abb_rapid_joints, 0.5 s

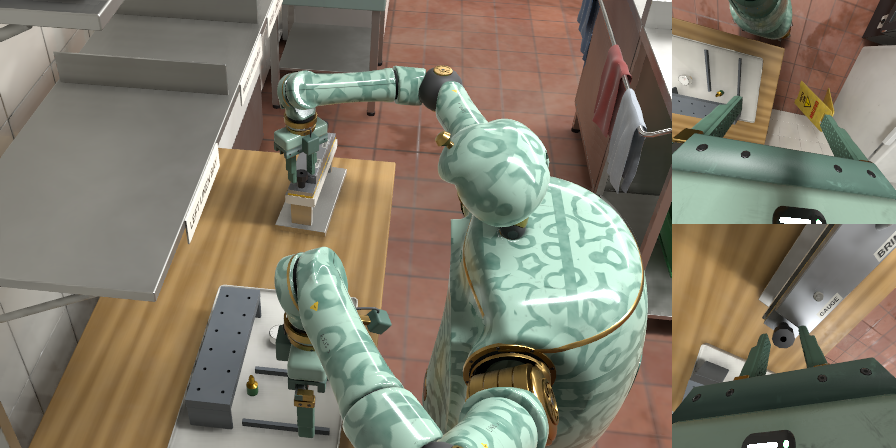R joints 97 77 -90 92 126 -110 -84, 444 -489 167, 0 0 -100, -71 -71 0, 41. L joints 158 53 -121 126 164 -108 97, 322 230 352, 0 1 -100, 0 100 1, 110. Torso joints 353. Base. Camera 233 870 1221, 7 -75 -66, -99 -11 2
T_ROB_R: MoveAbsJ [96.9,76.7,-90.3,92.3,125.9,-110.1,-83.9], vmax, fine, tool0;
T_ROB_R: g_MoveTo 40.5;
T_ROB_L: MoveAbsJ [158.0,52.9,-121.0,126.3,164.2,-107.8,97.3], vmax, fine, tool0;
T_ROB_L: g_MoveTo 110.0;
Set_torso [353.1];
Set_base [0.0,0.0,0.0];

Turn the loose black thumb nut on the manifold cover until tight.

T_ROB_R: MoveAbsJ [92.4,76.3,-85.2,92.2,125.5,-111.8,-143.7], vmax, fine, tool0;
T_ROB_L: MoveAbsJ [157.7,52.9,-121.0,126.4,163.9,-107.6,97.3], vmax, fine, tool0;
Set_torso [354.1];
Set_base [-0.1,-0.2,0.0];
